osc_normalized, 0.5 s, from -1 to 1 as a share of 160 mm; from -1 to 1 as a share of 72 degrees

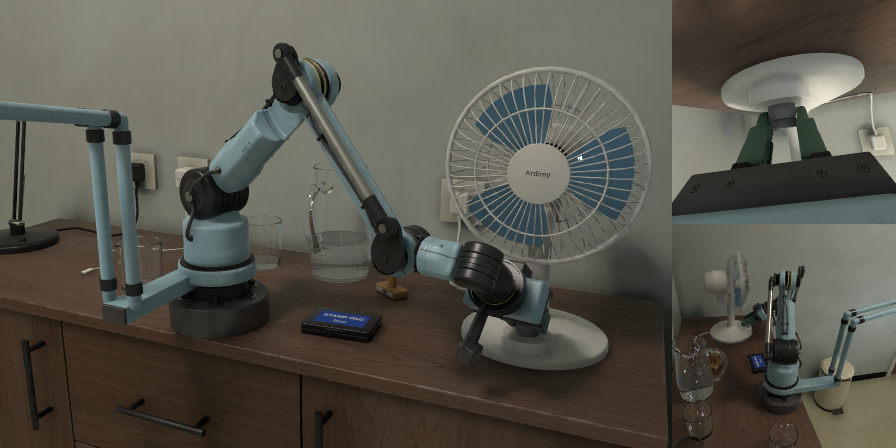R 470 64 59, 17 80 -57, -98 20 0, 31. Camera 586 -836 422, -40 88 -25, 91 42 0

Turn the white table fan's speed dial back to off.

[-0.009, 0.003, 0.000, 0.000, -0.003, 0.264, 1.00]
